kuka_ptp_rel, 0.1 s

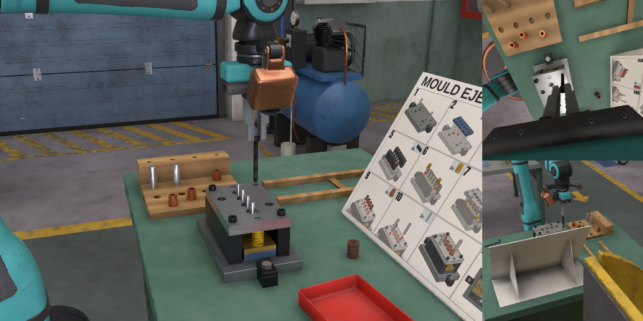R joints -10 -22 117 0 85 99, 425 63 180, 0 0 -100, 100 2 0, 11. Camera 171 -744 431, 26 91 -34, 96 -27 -1

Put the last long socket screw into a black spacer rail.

PTP_REL {A1 -0.10, A2 0.02, A3 0.19, A4 0.00, A5 -0.21, A6 0.10}
GRIP(0.0)
